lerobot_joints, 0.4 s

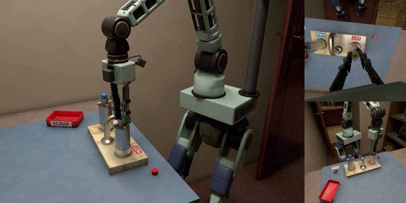R joints -4 19 -10 103 4 59 -9, 490 -39 196, -1 0 -100, -1 100 0, 28. Torso joints 364. Base. Camera 992 601 581, -66 -65 -39, -70 71 0
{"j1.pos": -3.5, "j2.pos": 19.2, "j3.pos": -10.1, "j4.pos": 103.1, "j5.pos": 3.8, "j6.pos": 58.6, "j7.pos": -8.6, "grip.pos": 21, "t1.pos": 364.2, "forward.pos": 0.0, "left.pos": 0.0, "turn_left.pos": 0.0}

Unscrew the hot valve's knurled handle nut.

{"j1.pos": 4.1, "j2.pos": 18.9, "j3.pos": -1.0, "j4.pos": 103.0, "j5.pos": 0.5, "j6.pos": 58.7, "j7.pos": -56.9, "grip.pos": 0, "t1.pos": 364.3, "forward.pos": 0.1, "left.pos": 0.0, "turn_left.pos": 0.0}
